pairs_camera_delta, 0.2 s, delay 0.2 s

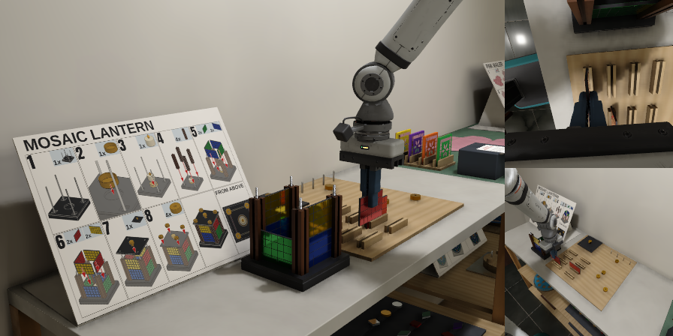R 224 61 1068, 2 97 25, -74 -15 66, 3. Camera 423, -2 -97 -24

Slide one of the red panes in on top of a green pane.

position x=-5 y=-90 z=-25 rotation rx=+0.0 ry=-1.7 rz=-0.3 grip=-3
